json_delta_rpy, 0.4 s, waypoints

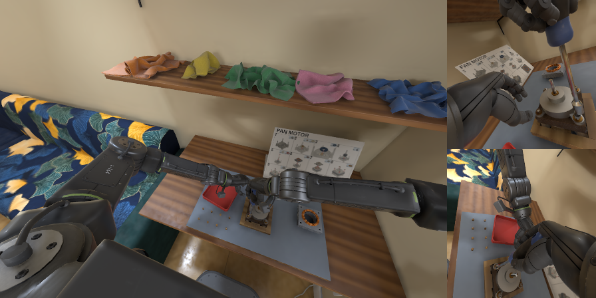R 399 9 248, -13 1 -99, 66 75 -8, 19, tips 11 22 105, 20 52 105, 5 56 105, -8 36 47, -18 35 43. L 479 36 138, -3 -45 -89, -64 70 -33, 26, tips 12 -20 104, 20 -59 106, 5 -58 105, -8 -34 55, -18 -33 50. Base. Camera 131 27 753, 66 23 -71, 33 -94 0

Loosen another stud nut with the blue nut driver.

{"right": {"position": {"x": 5.0, "y": 2.3, "z": 2.8}, "rotation": {"roll": 1.2, "pitch": -1.0, "yaw": -33.2}, "grip": 0.06, "thumb": {"thumb_x": -0.7, "thumb_y": 9.7, "thumb_z": -2.2}, "index": {"index_x": -0.2, "index_y": -1.4, "index_z": -0.4}, "middle": {"middle_x": 0.4, "middle_y": -6.6, "middle_z": -2.4}, "ring": {"ring_x": -0.4, "ring_y": -0.6, "ring_z": 0.4}, "little": {"little_x": 0.3, "little_y": 0.0, "little_z": 0.1}}, "left": {"position": {"x": -0.3, "y": -0.3, "z": -0.3}, "thumb": {"thumb_x": 0.1, "thumb_y": 0.1, "thumb_z": 0.0}, "index": {"index_x": 0.1, "index_y": -0.2, "index_z": -0.8}, "middle": {"middle_x": 0.0, "middle_y": -0.2, "middle_z": -0.2}, "ring": {"ring_x": -0.1, "ring_y": -0.1, "ring_z": -0.8}, "little": {"little_x": 0.5, "little_y": 0.3, "little_z": -0.8}}}
